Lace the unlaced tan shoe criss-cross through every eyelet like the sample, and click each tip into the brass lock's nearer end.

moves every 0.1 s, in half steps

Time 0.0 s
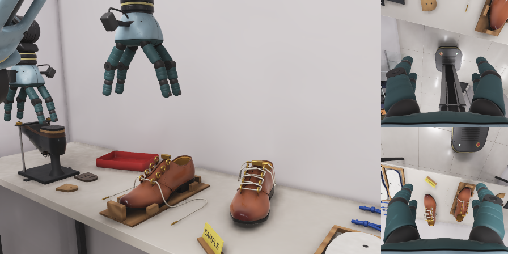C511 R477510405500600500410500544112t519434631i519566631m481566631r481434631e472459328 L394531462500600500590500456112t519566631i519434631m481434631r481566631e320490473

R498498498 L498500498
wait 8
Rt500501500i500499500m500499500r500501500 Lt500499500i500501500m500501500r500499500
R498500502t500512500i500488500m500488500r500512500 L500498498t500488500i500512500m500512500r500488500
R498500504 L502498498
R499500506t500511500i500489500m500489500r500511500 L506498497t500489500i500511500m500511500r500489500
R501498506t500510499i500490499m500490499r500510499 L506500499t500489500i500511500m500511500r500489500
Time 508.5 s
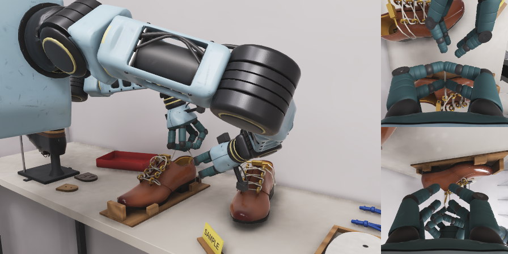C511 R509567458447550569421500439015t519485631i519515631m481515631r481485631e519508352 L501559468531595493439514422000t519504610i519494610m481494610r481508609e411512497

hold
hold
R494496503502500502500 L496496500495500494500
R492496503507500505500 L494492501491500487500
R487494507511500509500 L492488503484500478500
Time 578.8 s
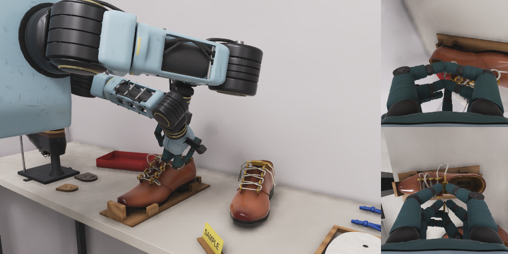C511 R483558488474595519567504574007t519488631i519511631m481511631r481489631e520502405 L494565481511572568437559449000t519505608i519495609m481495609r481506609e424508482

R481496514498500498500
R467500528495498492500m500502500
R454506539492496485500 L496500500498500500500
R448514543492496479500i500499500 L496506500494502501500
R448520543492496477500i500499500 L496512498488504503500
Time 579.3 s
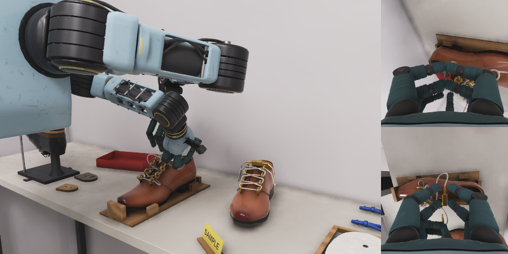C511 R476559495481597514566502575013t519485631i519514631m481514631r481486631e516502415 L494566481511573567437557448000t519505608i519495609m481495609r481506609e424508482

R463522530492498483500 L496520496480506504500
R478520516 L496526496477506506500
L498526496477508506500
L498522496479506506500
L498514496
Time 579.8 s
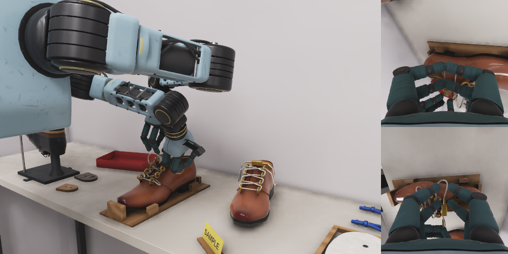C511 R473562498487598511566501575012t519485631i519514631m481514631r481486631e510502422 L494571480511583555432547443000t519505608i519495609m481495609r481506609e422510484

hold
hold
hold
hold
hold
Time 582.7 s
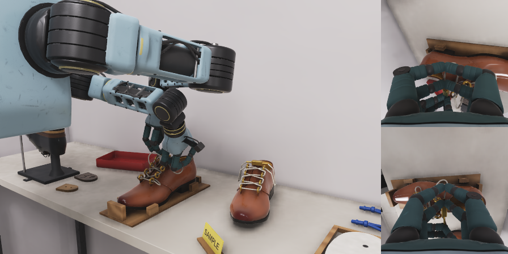C511 R473564497487598511566500575000t519494631i519507631m481506631r481493631e510502421 L493571482510584553438547438000t519505608i519496609m481495609r481505609e420511487

hold
hold
hold
Rt500502498 L496500500
hold
hold
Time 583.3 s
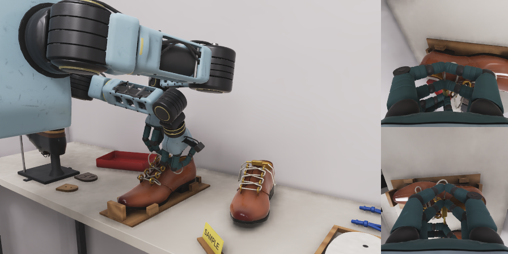C511 R473564497487598511566500575000t519494630i519507631m481506631r481493631e510502421 L492571483510584553438547438000t519505608i519496609m481495609r481505609e420511487

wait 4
Ri500497498r500503498
hold
hold
Rm500497498
hold
hold
hold
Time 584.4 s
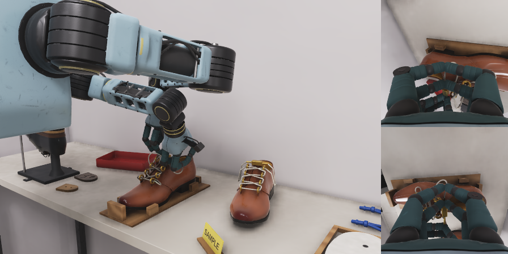C511 R473564497487598511566500576000t519494630i519507630m481506630r481493630e510502421 L492571483510584553438547438000t519505608i519496609m481495609r481505609e419511487

hold
hold
hold
hold
hold
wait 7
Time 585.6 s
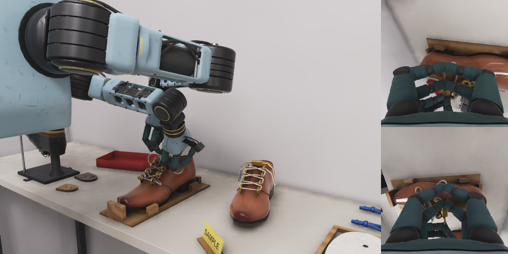C511 R473564497487598511566500576000t519494630i519507630m481506630r481493630e510502421 L492571483510584553438547438000t519505608i519496609m481495609r481505609e419511487

hold
hold
hold
hold
Rt500502500
hold
Rt500502499
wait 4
Ri500497499
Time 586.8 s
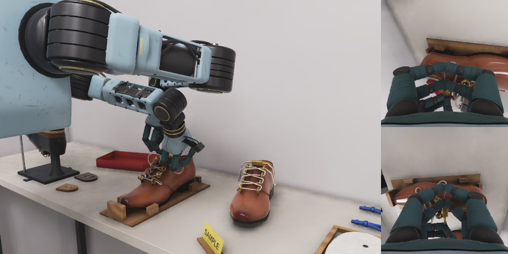C511 R473564497487598511566500576000t519494630i519507630m481506630r481493630e510502421 L492571483510584553438547438000t519505608i519496609m481495609r481505609e419511487

hold
hold
hold
hold
hold
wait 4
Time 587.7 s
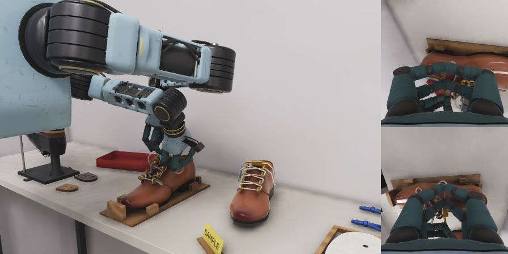C511 R473564497487598511566500576000t519494630i519507630m481506630r481493630e510502421 L492571483510584553438547438000t519505608i519496609m481495609r481505609e419511487

hold
hold
hold
hold
hold
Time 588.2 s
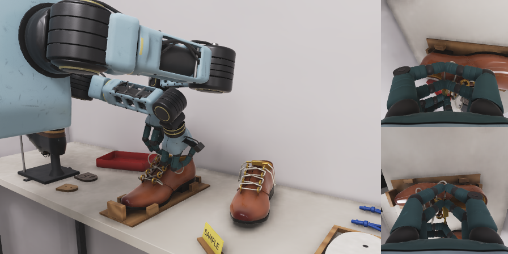C511 R473564497487598511566500576000t519494630i519507630m481506630r481493630e510502421 L492571483510584553438547438000t519505608i519496609m481495609r481505609e419511487

hold
hold
hold
Rr500504499
hold
hold
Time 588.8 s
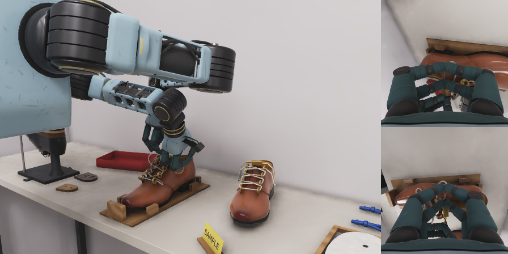C511 R473564497487598511566500576000t519494630i519507630m481506630r481493630e510502421 L492571483510584553438547438000t519505608i519496609m481495609r481505609e419511487

hold
hold
hold
hold
hold
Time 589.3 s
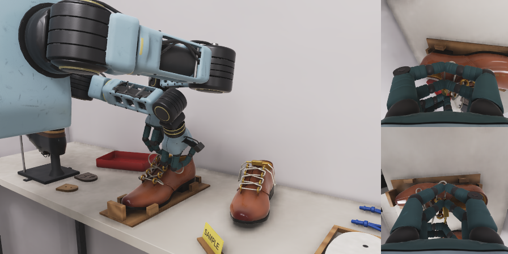C511 R473564497487598511566500576000t519494630i519507630m481506630r481493630e510502421 L492571483510584553438547438000t519505608i519496609m481495609r481505609e419511487

hold
hold
hold
hold
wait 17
L498498500
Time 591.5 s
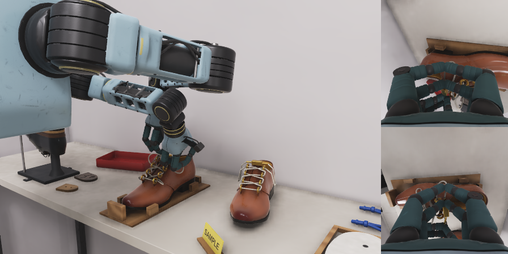C511 R473564497487598511566500576000t519494630i519507630m481506630r481493630e510502421 L492571483510584553438547438000t519505608i519496609m481495609r481505609e419511487

L502498500
R496498500 L504498498
R496496502 L506498495
L506498495
L506498495
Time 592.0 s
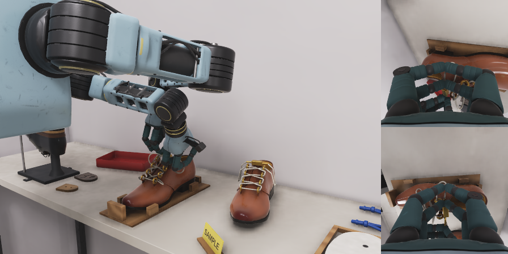C511 R473563498487598511566500576000t519494630i519507630m481506630r481493630e510502422 L494571482510584553438547438000t519505608i519496609m481495609r481505609e420511486

Rr500503498
hold
hold
Rr500503499
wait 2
R496500498500494500500i500496499 L498500502500494500500
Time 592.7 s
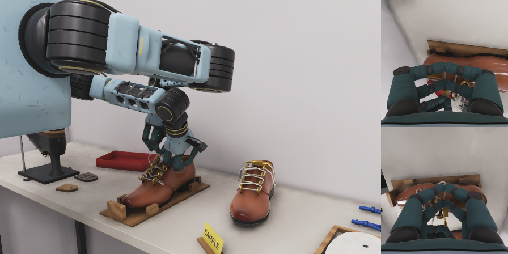C511 R473563498487598511565500576000t519494630i519507630m481506630r481493630e510502422 L494571482510584553438547438000t519505608i519496609m481495609r481505609e421510486

R496500498500486500500 L501500506500488500500
R498500498500484500500 L501500510500484500500
R498500498500484500500 L501498510500484500500
L499498508
R498500498
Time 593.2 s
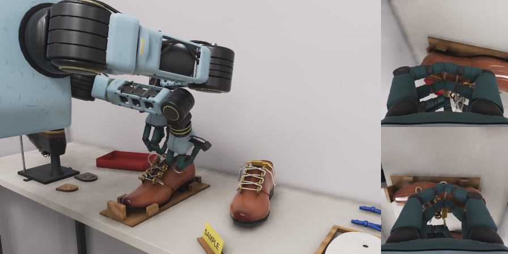C511 R473563498485598510558501581000t519494630i519507631m481506630r481493630e510502422 L495571484505584554443547432000t519505608i519496609m481495609r481505609e422511483

hold
L496498500502498498500
hold
Ri500497498
L496500500500500500500
hold
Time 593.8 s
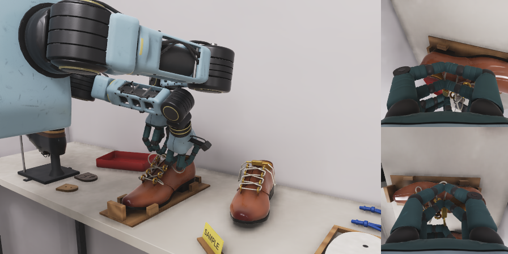C511 R473563498485598510558501582000t519494630i519507630m481506630r481493630e510502422 L495571484505584554445548432000t519505608i519496609m481495609r481505609e422511483

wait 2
R500498498
L496498500
hold
L494498503
R498500498m500496499r500504499
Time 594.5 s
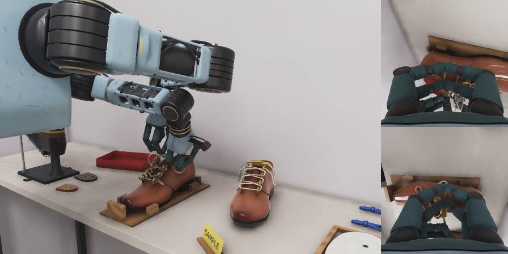C511 R473563498485598510558501582000t519494630i519507630m481506630r481493630e510502422 L494571484505584554444547432000t519505608i519496609m481495609r481505609e422511484

R500500498 L494500503
L494502501
Rm500496498 L492502501
R500498496 L492502503
L490504503
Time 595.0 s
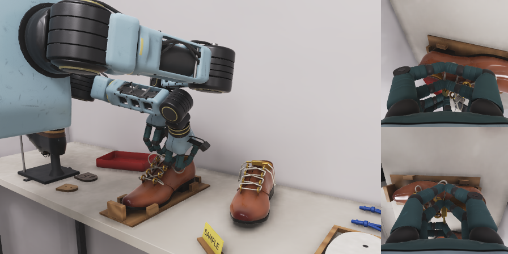C511 R473563497485598510558501582000t519494630i519507630m481506631r481493631e510502422 L494571485505584554444547432000t519505608i519496609m481495609r481505609e421511484

R502500496 L490502503
L490502505
R502500496 L490500505
R504500496500500498500 L491500507
Rr500503498 L491500507
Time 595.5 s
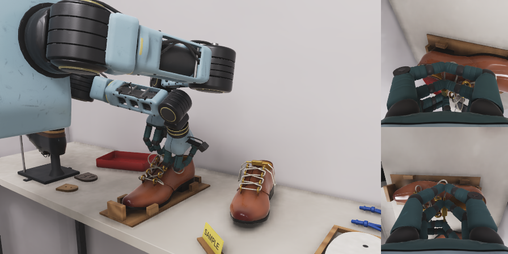C511 R473563497485598510558500582000t519494630i519507630m481506631r481493631e511502421 L493571485505584554444547432000t519505608i519496609m481495609r481505609e421511485

R506500495 L489500507
hold
L491500509
R504504496m500497499r500503499 L493500507
hold
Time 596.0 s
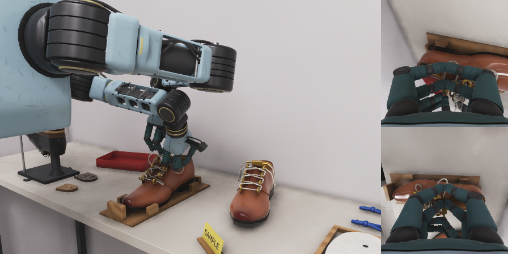C511 R474563497486598510558500582000t519494630i519507630m481505630r481493630e511502421 L492571486505584554444547432000t519505608i519496609m481495609r481505609e420511486

L492500505
hold
hold
hold
hold
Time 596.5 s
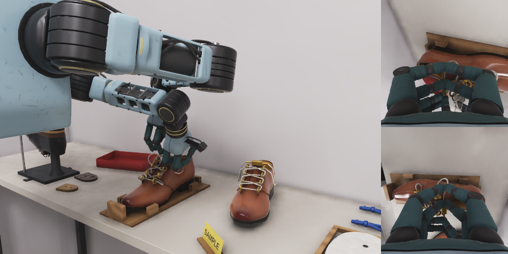C511 R474563497486598510558500582000t519494630i519507630m481505630r481493630e511502421 L492572486505584554444547432000t519505608i519496609m481495609r481505609e420512486

R500504498m500498499 L496498502
R496504500 L498498500
R494504503r500502499 L500498500
R492502503 L502498498
R490500503 L504498496
R488498503 L505498493
